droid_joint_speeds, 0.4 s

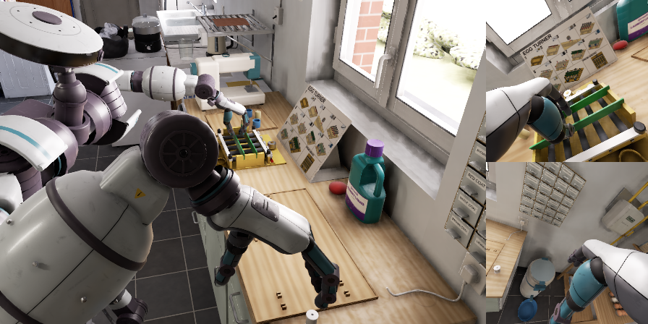R joints 98 72 -45 112 78 -94 34, 622 -423 478, 0 0 -100, 100 0 0, 119, tips 21 -14 152, 30 130 154, 6 130 155. L joints 125 127 -113 116 65 -47 22, 360 740 110, 8 -1 -100, -91 -42 -7, 20, tips 21 -38 153, 30 -78 155, 6 -78 154. Torso joints 519. Base. Camera 644 -823 922, -14 84 -52, 99 17 1

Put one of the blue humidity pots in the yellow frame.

[0.01, 0.00, 0.00, 0.00, 0.00, 0.00, 0.00, 0.00, 0.000, 0.000, 0.000, 0.000, 0.000, 0.000, 0.000, 0.000, 0.000, 0.04, -0.22, 0.10, -0.45, 0.05, -0.14, 0.09, 0.56, 0.000, 0.032, 0.000, 0.000, -0.032, 0.000, 0.000, -0.032, 0.000, -0.002, 0.000, 0.000, 0.000]
